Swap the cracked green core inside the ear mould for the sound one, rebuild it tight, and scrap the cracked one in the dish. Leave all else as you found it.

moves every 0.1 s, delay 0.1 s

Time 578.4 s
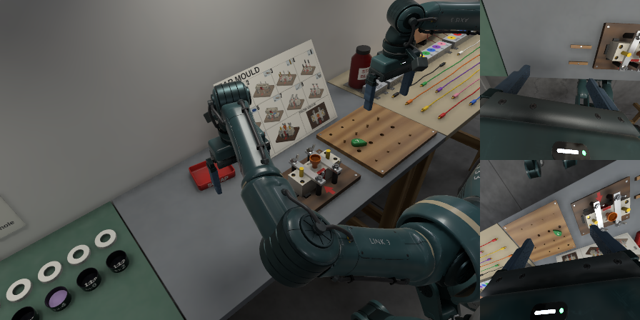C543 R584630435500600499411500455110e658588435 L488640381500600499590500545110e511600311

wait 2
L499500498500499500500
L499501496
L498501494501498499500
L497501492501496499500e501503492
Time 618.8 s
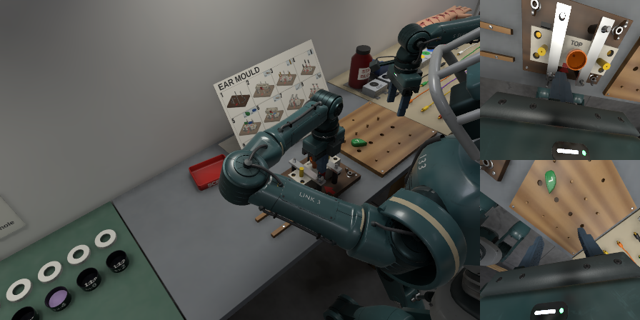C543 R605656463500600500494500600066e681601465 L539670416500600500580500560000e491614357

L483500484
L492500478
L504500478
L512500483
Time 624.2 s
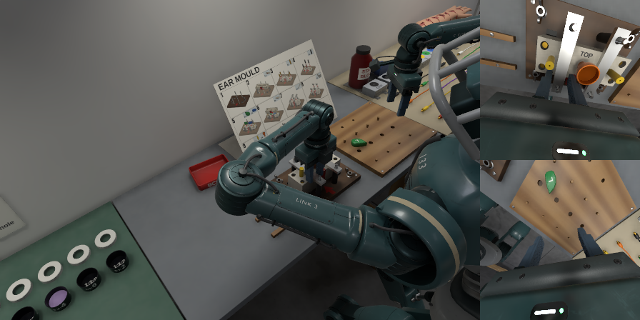C543 R605656463500600500494500600066e681601465 L536676415500600500580500560030e489617356

hold
hold
hold
hold
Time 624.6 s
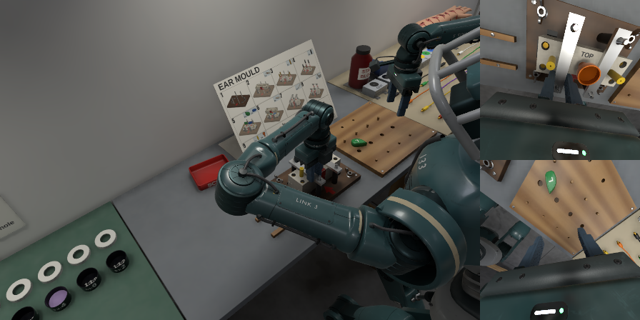C543 R605656463500600500494500600066e681601465 L536676415500600500580500560019e489617356

hold
L501491500
L500481500
L498473498
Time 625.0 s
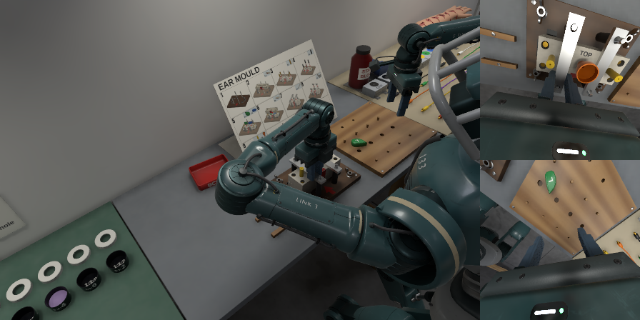C543 R605656463500600500494500600066e681601465 L536672415500600500580500560019e490616356

L494472495
L482480484e495494474
L469492472e490503458
L461499464e489511448
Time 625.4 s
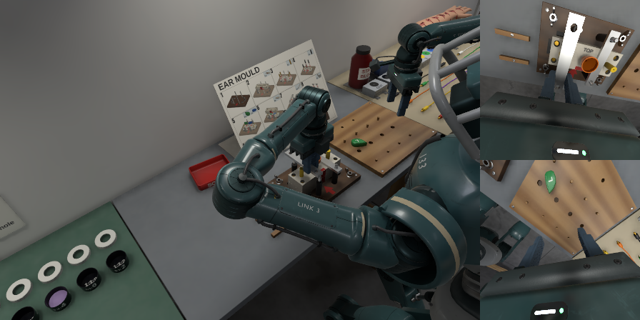C543 R605656463500600500494500600066e681601465 L529664408500600500580500560019e488614345

L460500463
L460501463
L461505465
L465518469
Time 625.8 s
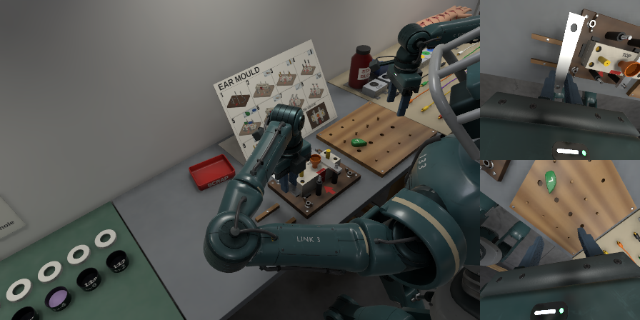C543 R605656463500600500494500600066e681601465 L512665392501600500580499560019e486622322

L474532476500499501500
L485545486
L494549495
L499540499e500508498
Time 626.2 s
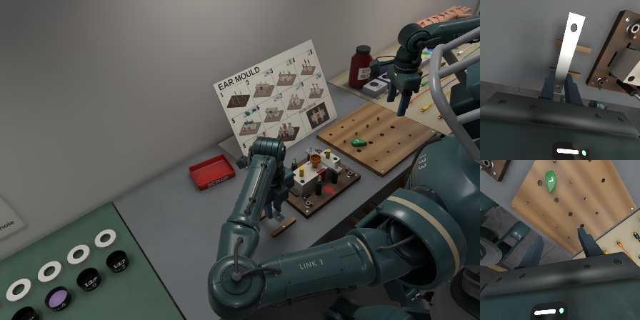C543 R605656463500600500494500600066e681601465 L505682385500600500580500561019e487631312

L500528500
L500516501
L501510500
L500504500
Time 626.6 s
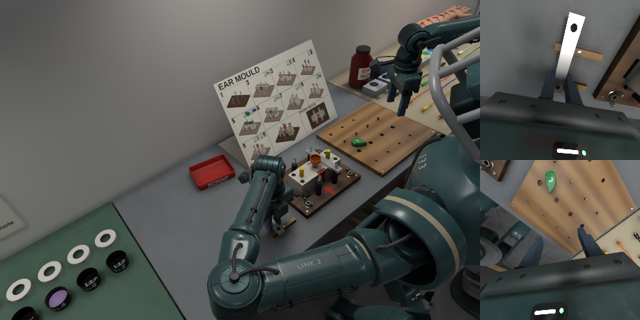C543 R605656463500600500494500600066e681601465 L505690385500600500580500561019e486632312

hold
R500500500
hold
L500502500500500500511
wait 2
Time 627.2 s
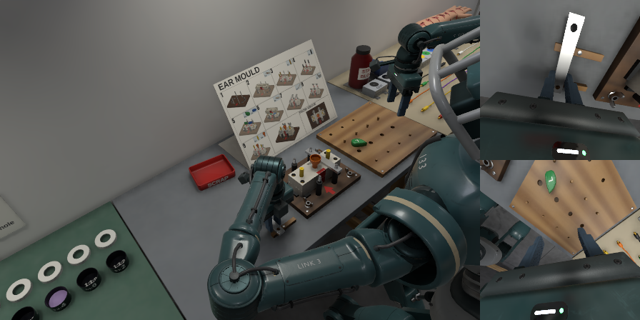C543 R605656463500600500494500600066e681601465 L505691385500600500580500561023e486632312

hold
L501498500
L500487500
L500474500
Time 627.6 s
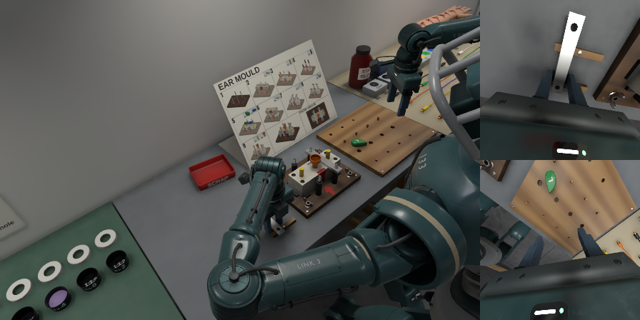C543 R605656463500600500494500600066e681601465 L505689385500600500580500561030e486632312

L502459502
L507451506
L518456516
L529467525e498473538
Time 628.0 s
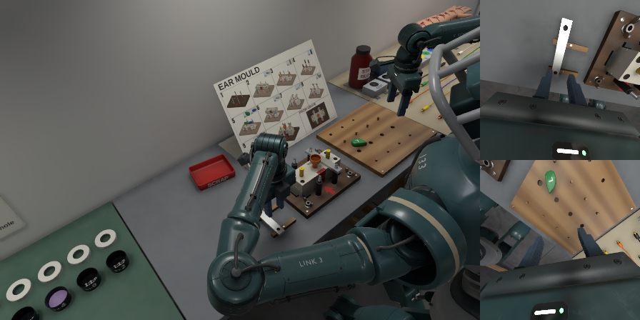C543 R605656463500600500494500600066e681601465 L509671388500600500579500561030e486626317

L538481533
L542493536500501499500
L544500537500501499500
L543500537
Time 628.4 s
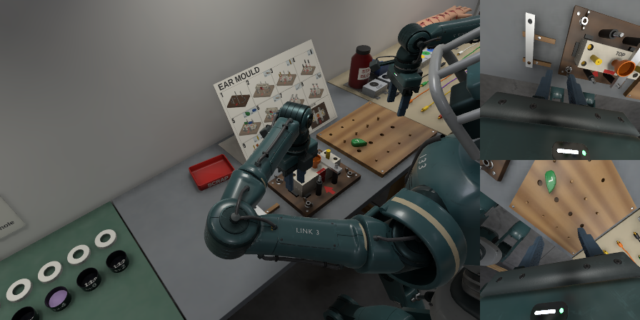C543 R605656463500600500494500600066e681601465 L526666404500600500580500560030e486616339

L543500537e515485555
L543500538500500499500e519486554
L541501536e522490550
L537503532
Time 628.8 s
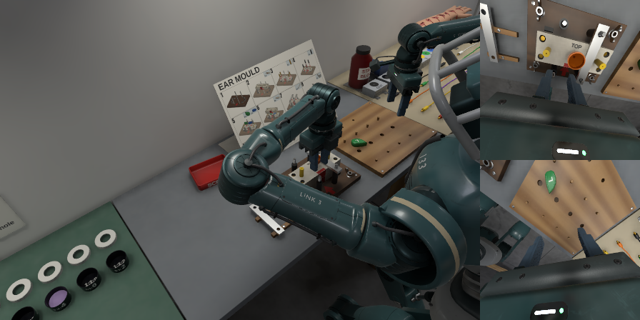C543 R605656463500600500494500600066e681601465 L543666419500600499580501560030e494610363

L524512521
L510521509
L502524501
L500521500
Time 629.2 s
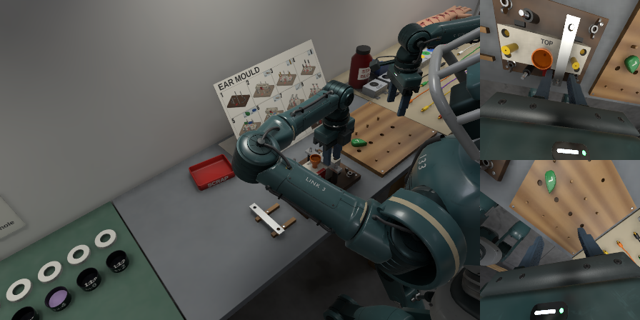C543 R605656463500600500494500600066e681601465 L550672425500600500580500560030e498612371

L499512500
hold
hold
L499501500500500500470
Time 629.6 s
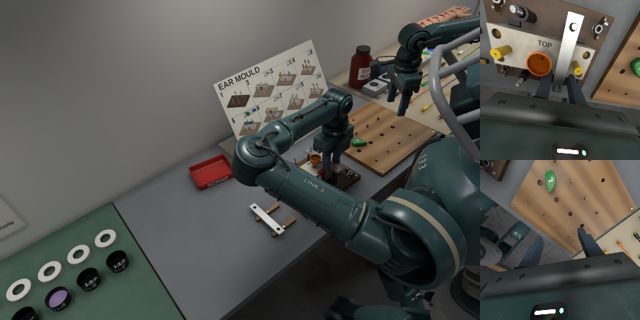C543 R605656463500600500494500600066e681601465 L550676425500600500580500560029e497615372

hold
L500501500
hold
hold
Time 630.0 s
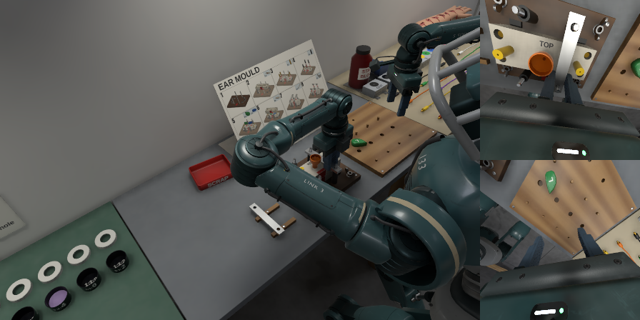C543 R605656463500600500494500600066e681601465 L550676425500600500580500560019e497615371

hold
L500491500
L500480500
L497472498
L492471493e498486486
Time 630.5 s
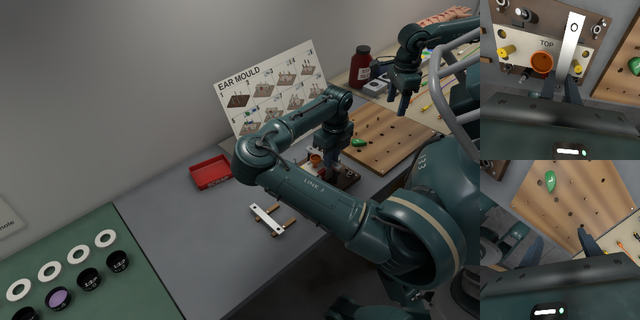C543 R605656463500600500494500600066e681601465 L550672425500600500580500560019e497613371

L478482481e488492471
L465493468
L458500462
L457500462
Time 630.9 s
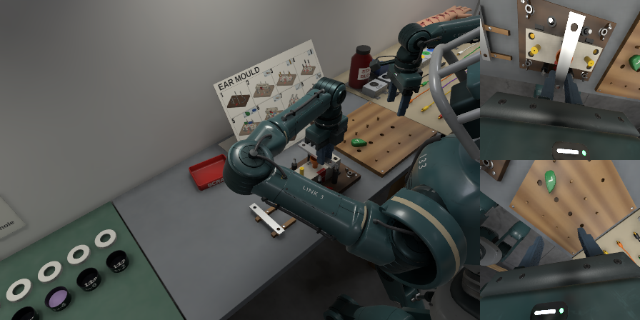C543 R605656463500600500494500600066e681601465 L539664415501600500580499560019e490612353

L457500462
L457503462500500501500e490515443
L461514465e495517449
L468527471
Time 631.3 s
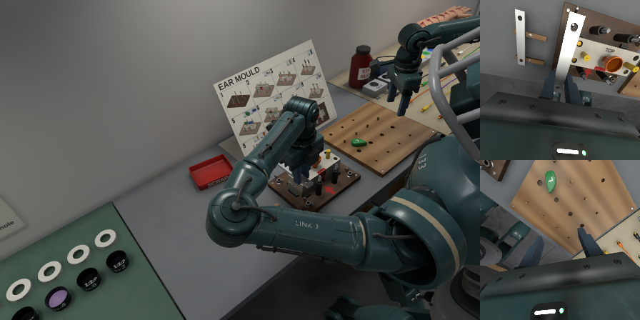C543 R605656463500600500494500600066e681601465 L521665399501600501580499560019e486619329

L480542482
L491550492
L498543499
L500531500
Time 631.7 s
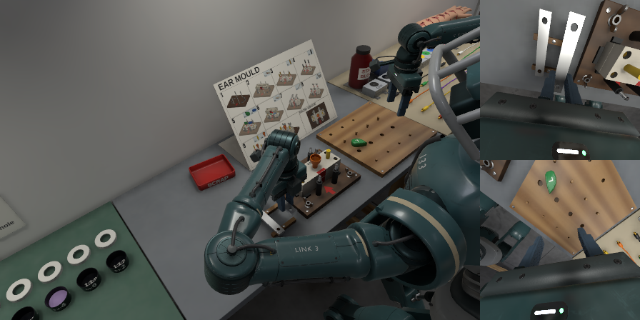C543 R605656463500600500494500600066e681601465 L514683392501600500580500560019e485628322

L501519500
L500511500500499500500
L500505500
hold
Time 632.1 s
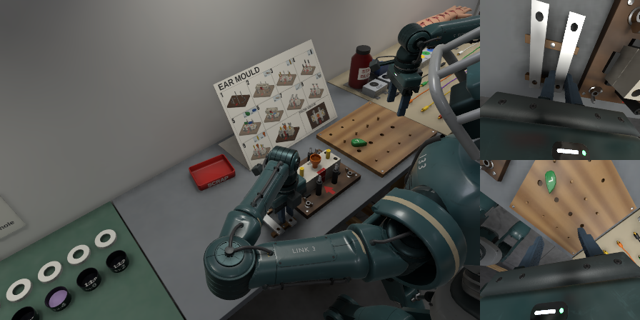C543 R605656463500600500494500600066e681601465 L514690392500600500580500560019e484630323

hold
L500503500500500500511
hold
hold
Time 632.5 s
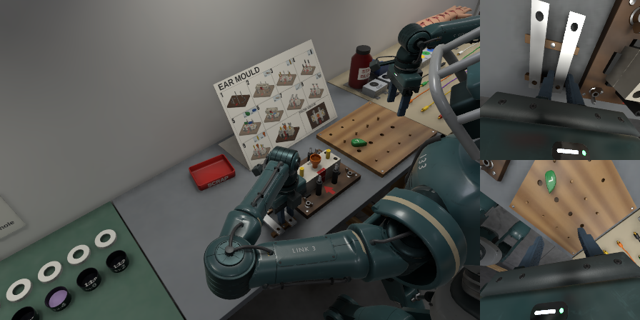C543 R605656463500600500494500600066e681601465 L514691392500600500580500560028e484630323

hold
L500494501
L500485501
L502478503500505500540e501489503
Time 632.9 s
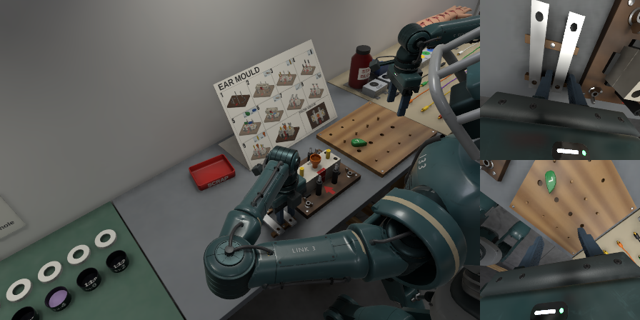C543 R605656463500600500494500600066e681601465 L514688392500600500580500560030e484630323

L506476507500513500540e501486510
L508476510500518500540
L509476511500519500534
L509477511500519500500
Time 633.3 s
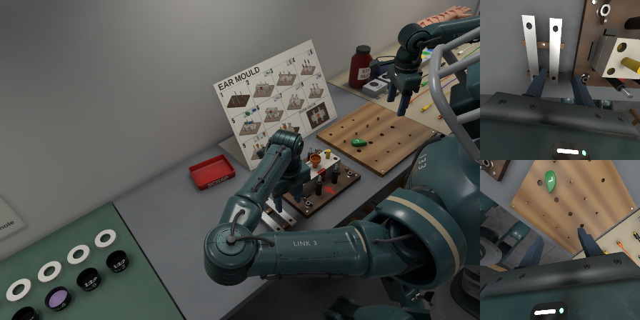C543 R605656463500600500494500600066e681601465 L517678396500600500591500541058e485624328

L509478512501519500500
L510480512501519500500
L511482514500519500500
L511486515500519500500
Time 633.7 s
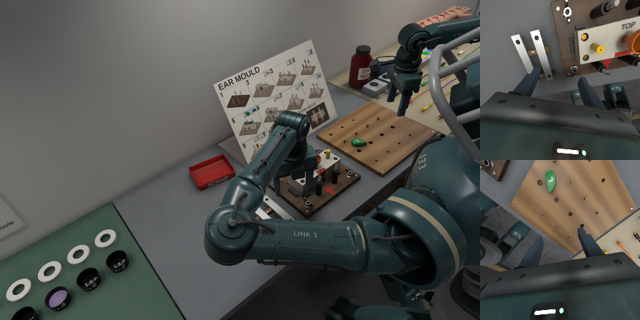C543 R605656463500600500494500600066e681601465 L521669401500600500599500514074e485620335

L511489515500519500500
L512492515500519500500e504492520
L512494516500519500500
L512497517501519500500
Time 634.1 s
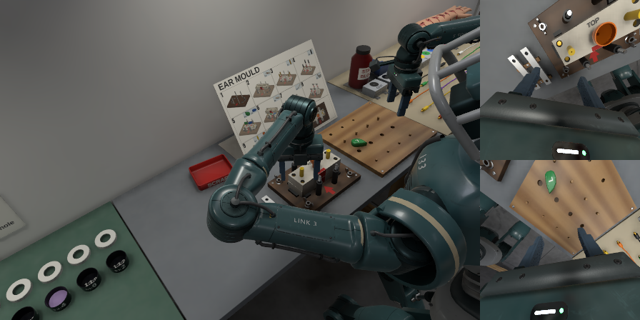C543 R605656463500600500494500600066e681601465 L526665408500600500599500485074e487617344

L513499518501519500500
L514500519500519500500
L514500519500519500500
L514500519501519500500
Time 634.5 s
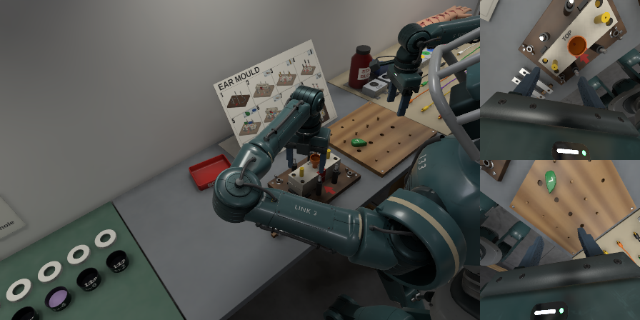C543 R605656463500600500494500600066e681601465 L532665416500600499591500458074e489617354

L513500519501519500500
L513501519500519500500e508499522
L512502517500519500500e508498519
L510507513501519500500
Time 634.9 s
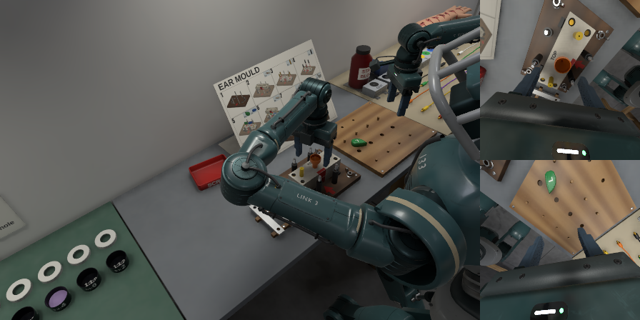C543 R605656463500600500494500600066e681601465 L537665424500600500575500434074e492617364

L506515507501519500500
L502522503500514500500
L500527501500507500500
L500527500
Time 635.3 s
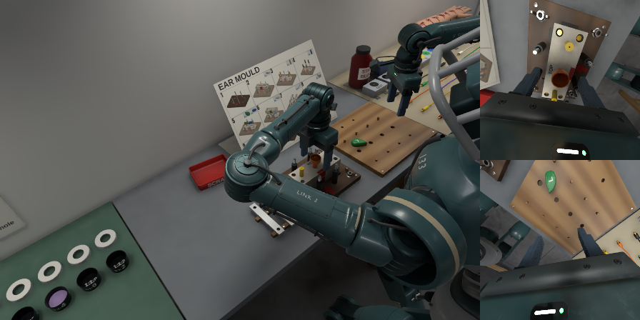C543 R605656463500600500494500600066e681601465 L539674426500600500560500420074e492622367

L500525499
L500518500
L500508500
hold
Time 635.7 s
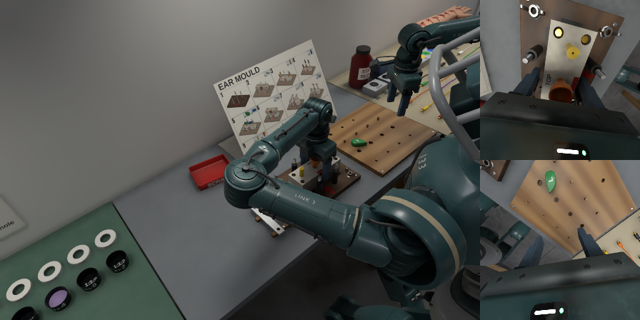C543 R605656463500600500494500600066e681601465 L539682426500600500560500420074e491626367

hold
L500500500500500500460
L500500500500500500460
L500500500500500500460
L500500500500500500460
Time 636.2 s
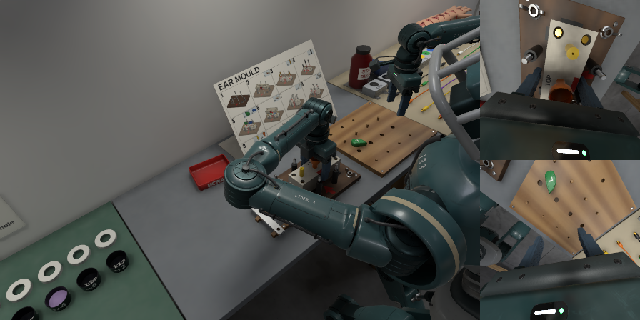C543 R605656463500600500494500600066e681601465 L539682426500600500560500420060e491626367

L500500500500500500460
L500500500500500500490
L500500500500500500490
L500500500500500500490
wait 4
L500495500
L500489500
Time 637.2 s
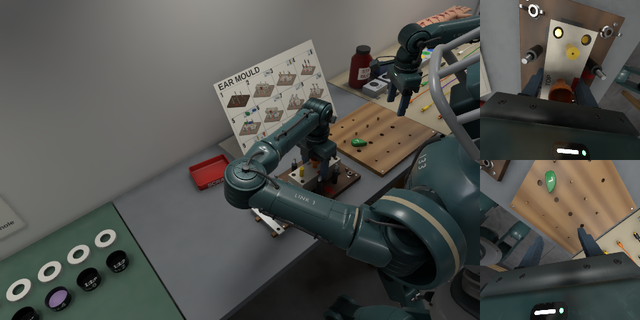C543 R605656463500600500494500600066e681601465 L539682426500600500560500420058e491626367

L500483501
L500479500e502486498
L500473500
L498469499
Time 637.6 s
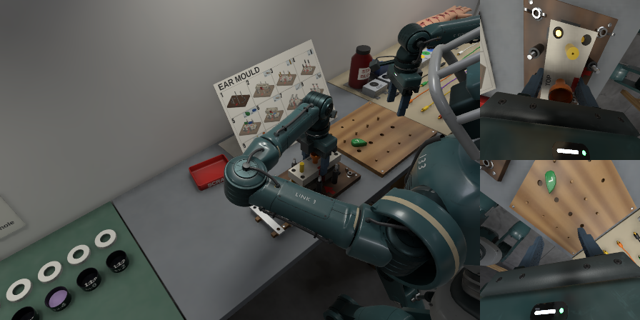C543 R605656463500600500494500600066e681601465 L539674426500600500560500420058e492621366

L490476496
L480486493
L471494490
L465498488
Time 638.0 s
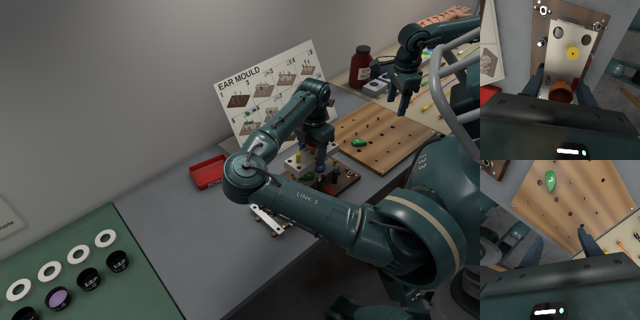C543 R605656463500600500494500600066e681601465 L533666424500600500560500420058e490620360

L463499487
L462499487e491504472
L462499487e493502473
L462499487
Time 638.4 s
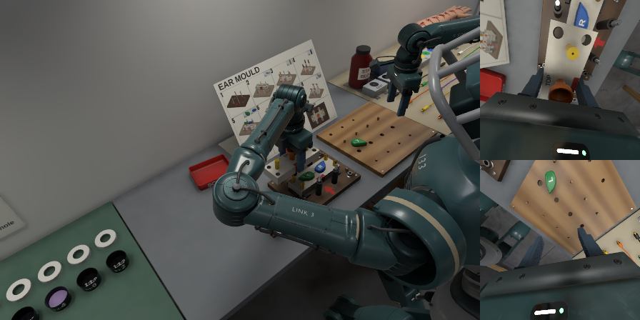C543 R605656463500600500494500600066e681601465 L519666419501600500560499420058e487622351

L462499486
L463499486
L463499487501500501500
L462499487
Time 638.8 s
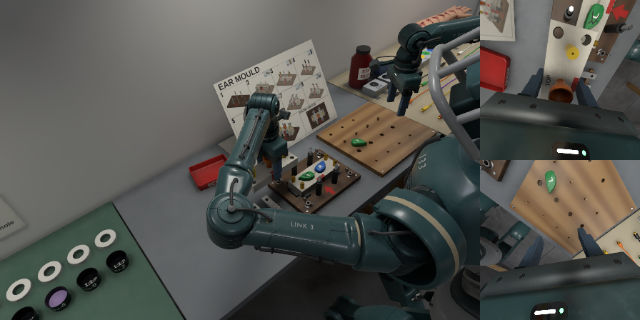C543 R605656463500600500494500600066e681601465 L501666412501600500560499420058e484625339

L462499487
R498501500500500500475 L462499486e500500483
R489506500 L463499487
R478512499 L462499487
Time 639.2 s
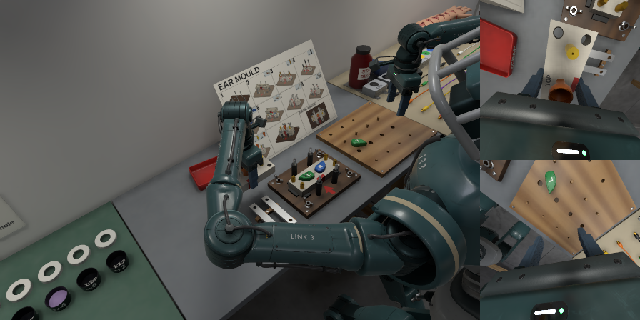C543 R604657463500600500494500600061e679601466 L485666406500600500560500420058e484626331

R465520498 L463502487
R457526498500501500500e452491509 L465507487
R456531499 L470517490
R460534499 L477527492
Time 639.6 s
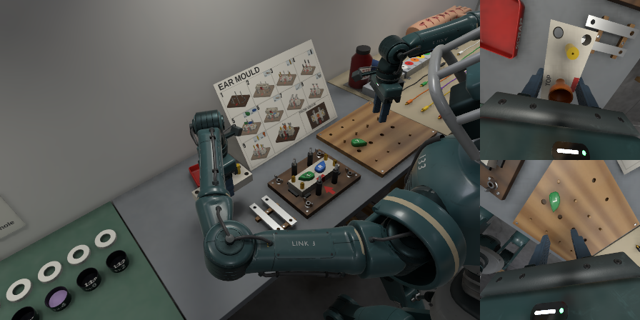C543 R589666462500600500495500600041e660598469 L469668401501600500560500420058e484628328

R475532499 L488534496
R491526500 L496536498
R500516500 L500534500
R501508500 L500529500
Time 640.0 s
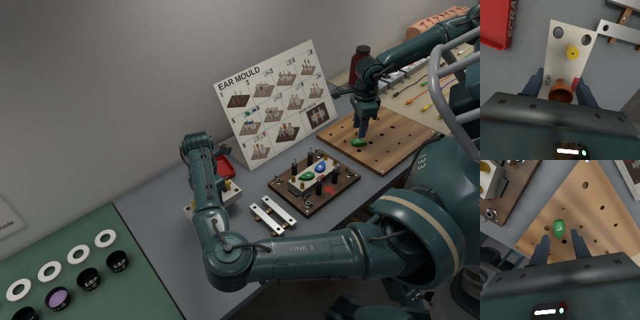C543 R580678462500600500495500600041e651601472 L465683399500600500560500420058e484634326

L501520500
L501511499
L500506500
L500505500
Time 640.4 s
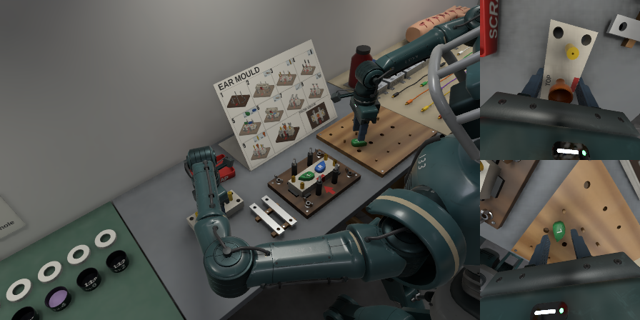C543 R580679462500600500495500600041e652601472 L465692399500600500559500420058e484636326

Le500496502
hold
hold
hold
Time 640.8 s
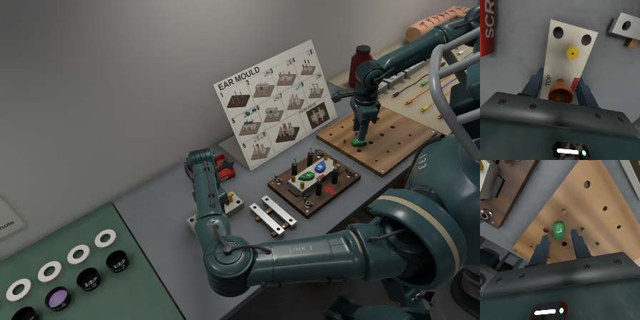C543 R580679462500600500495500600041e652601472 L465692399501600500560500420058e484635326

R501510500500502500500 L501501500500499501516
R502519500500503500500
R502521499e494504502 L500501500500500500500
R500516499501501500460 L499499500
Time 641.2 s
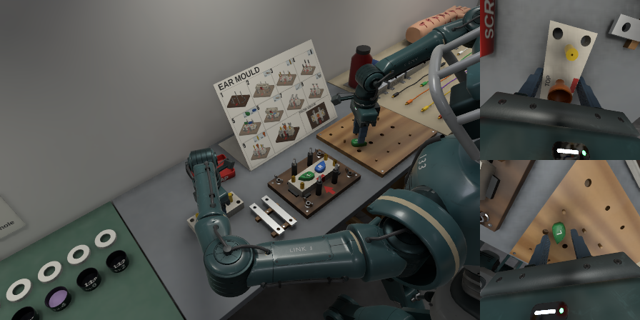C543 R581684462500600500498500600041e650603473 L465693399500600500560500420073e484635326

R500508499 L499489499
R501502500500500500500 L500475500
R500494501 L501460500
R500487500 L502451501
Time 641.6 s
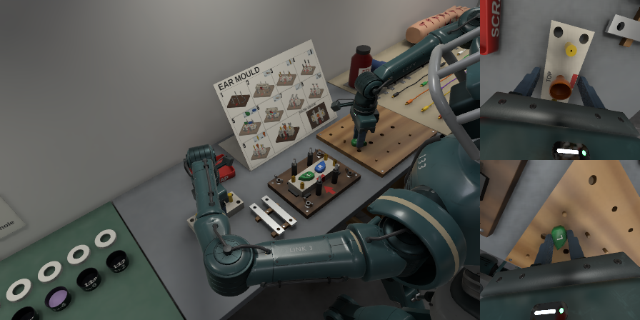C543 R581687461500600500498500600027e650603473 L465688399500600500560500420074e484634326

R500477500 L507451503
R500472500500501500500 L517458506500501500467
R501478501500506500500 L533475510
R502488502500512500500 L546492514e501491508
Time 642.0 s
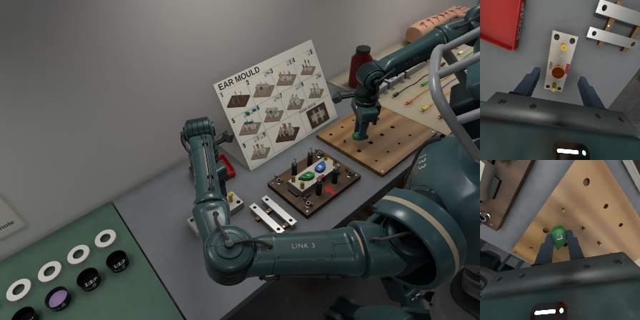C543 R581678462500600500499500600026e653600471 L470666401500600500559500420068e484628329

R503494503500516500500 L552500517499501500500
R503495503500518500500 L553500517
R503496502500519500500e502493496 L554500517500501499500
R503497502500519500500e502492496 L553500517500502499500
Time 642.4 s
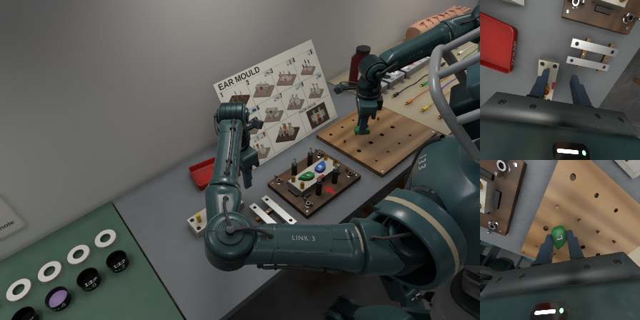C543 R582675463500600500523500597026e654598470 L492666408499600500559500419041e484625336

R503497502500518500500 L552500517
R503497502500515500500e504501500 L553500517500501499500
R501498502500509500500 L553500517500501499500
L551500516
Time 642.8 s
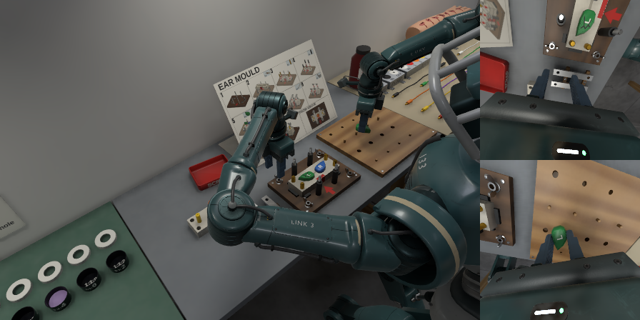C543 R583673463500600500546500589026e655597469 L515666415500600500557500418041e486622349

R500500500 L546505514500501499500e510492531
L538511512e509496526
L522519507
L507523502
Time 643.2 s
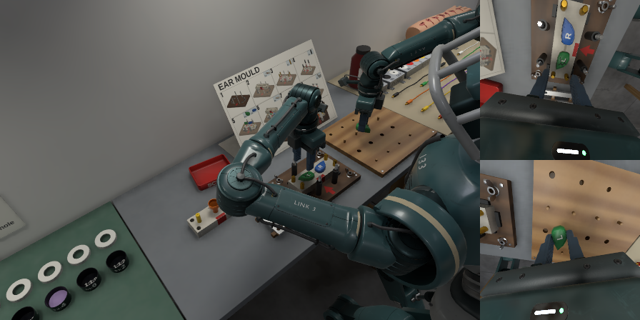C543 R583673464500600500547500588026e655597469 L533669421500600500556500417041e490621360

L500516500
L499506500
hold
hold
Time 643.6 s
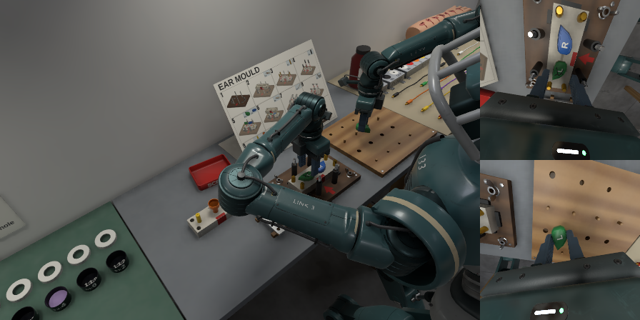C543 R583673464500600500547500588026e655597469 L533674421500600500556500417041e489623360

R501495499500501500500 L500510500
R502490498500503500500 L500520500
R501491498500510500500 L500520499
R501495498500516500500 L500514500500501500460
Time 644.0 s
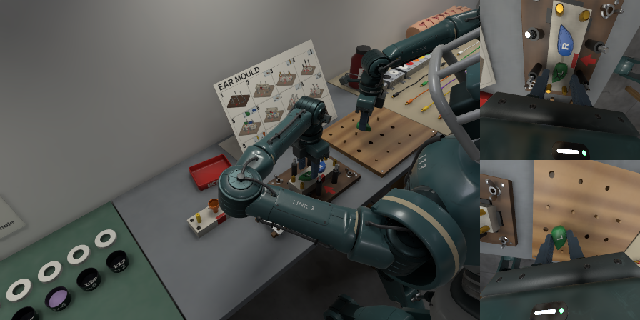C543 R584671463500600500550500587026e656596468 L533680421500600500556500417041e489626360

R502497498500519500500 L500507500
R502498497500519501500e503499500 L500501500
R502498497500519501500e504504503 L500494500
R502498497500519500500 L500488500
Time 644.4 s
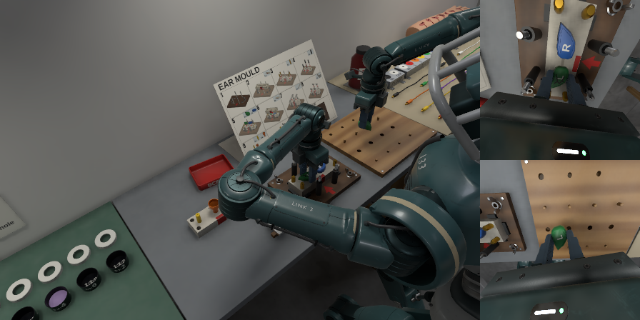C543 R584669462500600500572500570026e657595468 L533682421500600500555499417026e489626360

R502498497500519500500 L500476500
R502497497500519500500 L498466500501500501500
R503498497500519500500 L492465499
R503498497500519500500 L482470498e499486487
